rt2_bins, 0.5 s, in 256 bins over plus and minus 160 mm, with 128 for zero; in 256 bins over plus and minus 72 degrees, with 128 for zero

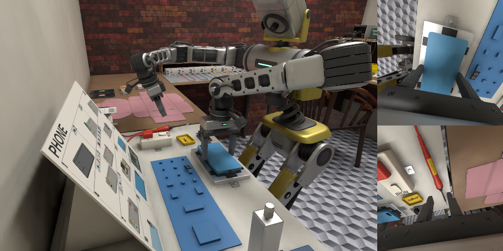R 465 -157 87, -34 4 -94, -11 -99 0, 33. L 389 154 40, 1 0 -100, 99 -11 1, 79. Base. Camera 743 719 409, -38 -84 -39, -91 41 0

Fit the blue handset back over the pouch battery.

0 128 128 128 128 128 128 178 128 128 123 128 128 128 78 128 128 128
